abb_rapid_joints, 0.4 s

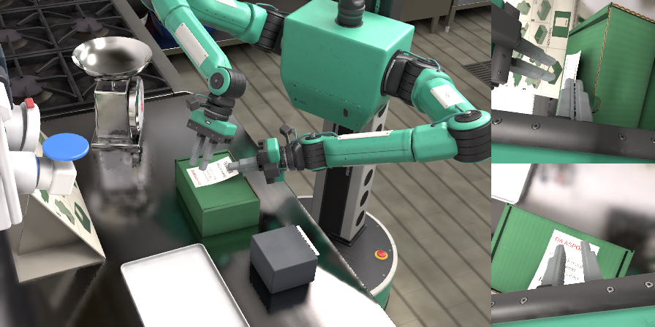R joints 122 25 -116 103 -95 67 -98, 649 -80 119, 50 -3 -87, -6 -100 0, 21. L joints 108 37 -120 121 -13 -25 30, 587 -17 96, 55 -79 -26, -23 15 -96, 0. Torso joints 527. Base. Camera 1703 711 1115, -68 -42 -60, -56 83 5
T_ROB_R: MoveAbsJ [122.0,24.6,-115.9,103.1,-94.5,66.9,-98.0], vmax, fine, tool0;
T_ROB_R: g_MoveTo 21.0;
T_ROB_L: MoveAbsJ [108.3,37.0,-120.5,121.1,-13.0,-24.8,30.0], vmax, fine, tool0;
T_ROB_L: g_MoveTo 0.2;
Set_torso [526.5];
Set_base [0.0,0.0,0.0];

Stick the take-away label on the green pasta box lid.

T_ROB_R: MoveAbsJ [119.9,23.1,-117.8,102.6,-97.3,64.5,-95.7], vmax, fine, tool0;
T_ROB_L: MoveAbsJ [108.4,37.2,-120.4,121.1,-12.9,-24.6,30.0], vmax, fine, tool0;
T_ROB_L: g_MoveTo 13.2;
